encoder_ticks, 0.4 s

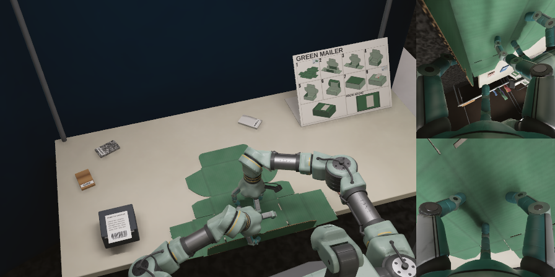R joints 89 14 -97 69 -119 99 89, 584 -63 18, 0 1 -100, -43 90 1, 80, tips 0 -48 147, 43 23 147, -41 24 147. L joints 67 28 -67 125 -149 90 85, 459 -33 94, 34 -56 -75, 91 40 11, 85, tips 0 49 147, 47 -29 146, -41 -24 147. Torso joints 255. Base. Camera -369 395 1409, 67 -22 -70, -35 -93 -4
3059,2206,945,2838,698,3176,3066,80,0,-48,147,43,23,147,-41,24,147,2813,2363,1282,3473,356,3071,3019,85,0,49,147,47,-29,146,-41,-24,147,255,0,0,2048

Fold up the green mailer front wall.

3046,2205,942,2838,690,3163,3073,82,0,-48,146,38,27,148,-44,27,148,2822,2336,1279,3358,380,3033,2974,65,0,49,147,34,-18,146,-42,-24,147,255,0,0,2048
